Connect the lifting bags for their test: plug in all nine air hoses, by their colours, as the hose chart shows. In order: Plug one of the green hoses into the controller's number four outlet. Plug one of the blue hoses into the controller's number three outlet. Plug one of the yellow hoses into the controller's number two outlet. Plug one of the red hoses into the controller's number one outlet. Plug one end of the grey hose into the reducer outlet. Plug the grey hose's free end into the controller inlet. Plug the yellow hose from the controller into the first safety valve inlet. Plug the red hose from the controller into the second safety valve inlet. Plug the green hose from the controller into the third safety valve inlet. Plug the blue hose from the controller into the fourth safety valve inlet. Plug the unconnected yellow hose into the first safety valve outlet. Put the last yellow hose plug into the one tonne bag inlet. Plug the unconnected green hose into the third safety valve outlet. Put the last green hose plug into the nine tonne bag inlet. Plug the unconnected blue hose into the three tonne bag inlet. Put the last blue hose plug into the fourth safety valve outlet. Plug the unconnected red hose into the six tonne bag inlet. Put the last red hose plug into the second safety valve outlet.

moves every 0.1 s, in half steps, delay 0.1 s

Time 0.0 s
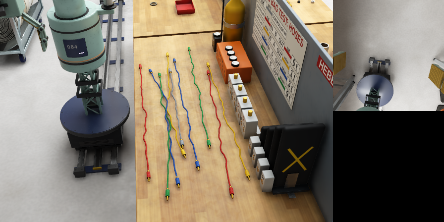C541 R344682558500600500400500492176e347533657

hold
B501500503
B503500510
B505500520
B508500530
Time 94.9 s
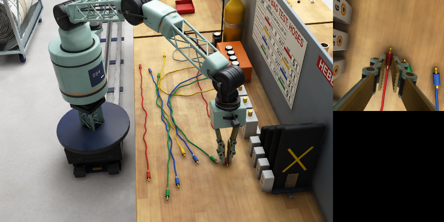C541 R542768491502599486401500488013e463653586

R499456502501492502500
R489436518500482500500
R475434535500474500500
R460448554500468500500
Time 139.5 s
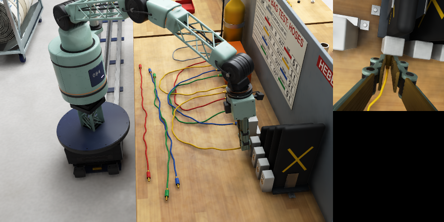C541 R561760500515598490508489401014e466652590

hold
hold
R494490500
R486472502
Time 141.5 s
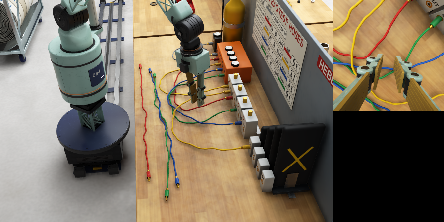C541 R516750563510599497568491428028e441589625

R440504591505472509500
R442506591505474509500
R443506593502474508500
R441504593502474508500
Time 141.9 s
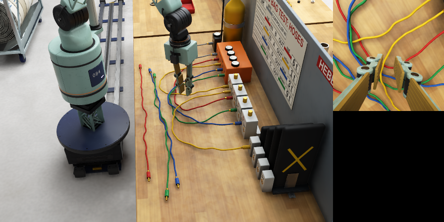C541 R504751583507600498582493443028e435580635

R443504593505474509500
R443506593505474509500
R442506591504474507500
R441504593504474507500
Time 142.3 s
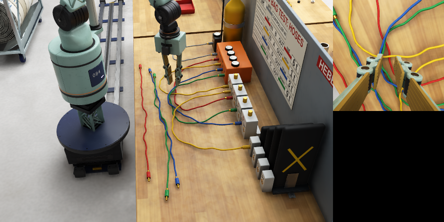C541 R491752603503600499592496461028e431573646

R442504591504472507500
R443506593502472508500
R445506588502474508500
R452504577504474507500
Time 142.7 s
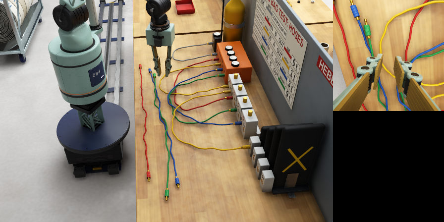C541 R478753624500600499598499481028e426567656

R460502560504474507500
R470502547504474507500
R482502531504478507500
R491502517504484505500
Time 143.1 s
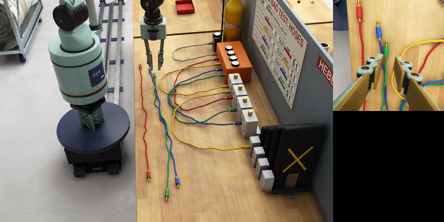C541 R469754638497600498600503501028e423564664

R496502507503492503500
hold
hold
R502500499501500502500
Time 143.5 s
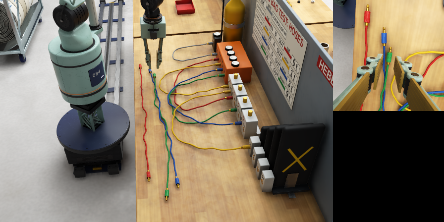C541 R467754641495600499600505508028e424564665

hold
hold
R500518494500500500496
R501536489
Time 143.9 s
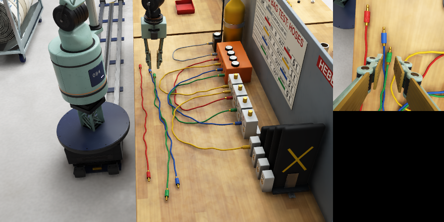C541 R468754641494600499599506508028e424564665

R503546489500502500500
R500542494
R501536498
R500530500
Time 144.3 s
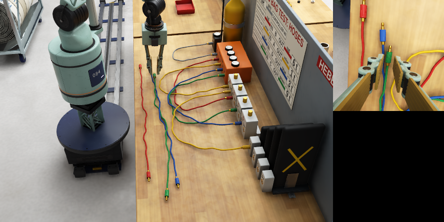C541 R468764638494600500600506508024e434571659

R498520501
R500512500
hold
hold
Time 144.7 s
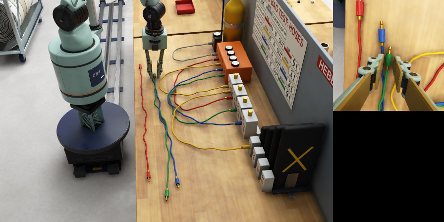C541 R468768638494600499600506508024e436573657

hold
R500502500500500500476
hold
R500500500
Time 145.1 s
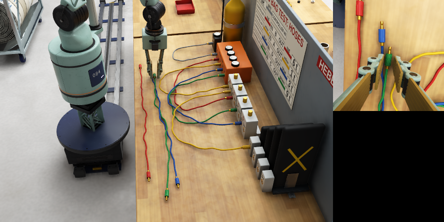C541 R468768638494600499600506508024e437573657

hold
hold
hold
hold
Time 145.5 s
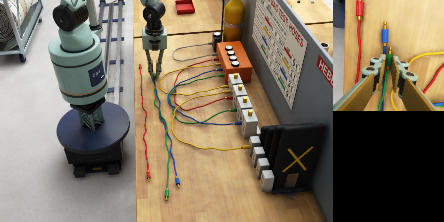C541 R468768638494600499600506508014e437573658

hold
R500480500500504500500
R501456498500508500500
R512438484499516498500
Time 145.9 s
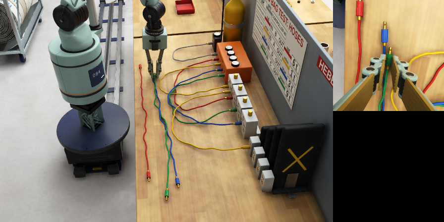C541 R468766638494600499600506506014e435572658

R527438465500526500500
R544454445501530502500
R558474428500532500500
R562492421499532498500
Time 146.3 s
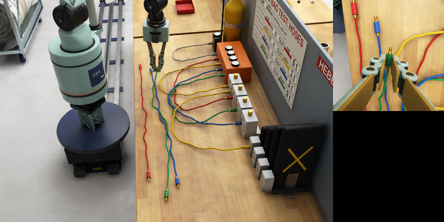C541 R473754632495600500599505489014e426567660

R561500419498530499500
R563504418495530497500
R563504418495530497500
R561502419495530497500
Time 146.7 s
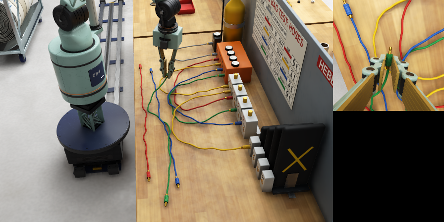C541 R486753614495600502594506466014e432573650

R561504419495530497500
R561502419494530495500
R562504421494530495500
R562504421495530497500
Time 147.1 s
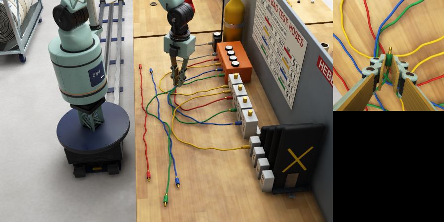C541 R500753596495600502584505446014e439580640

R563504420495530497500
R563502418495530497500
R561502419494530495500
R562504421494530495500
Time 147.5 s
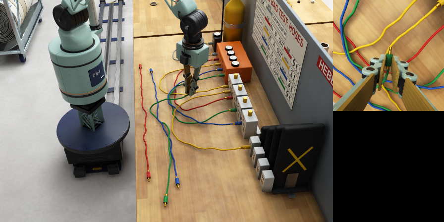C541 R513753579496600502569505427014e446590631

R562504421496530495500
R563504420497530497500
R563504420495530497500
R568510427495530497500
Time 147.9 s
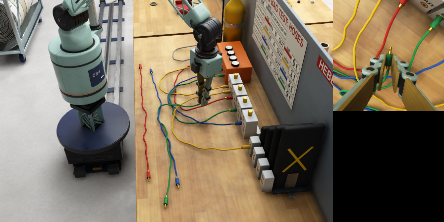C541 R526753561497600502550504413014e453602621

R572514434494530495500
R573520453494530495500
R569524473494530495500
R555524489494528495500
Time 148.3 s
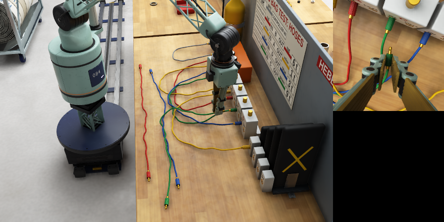C541 R541756547497600502529503404014e462618612

R539518498496526495500
R524510503497518497500
R513506502499510496500
R505504503499504498500
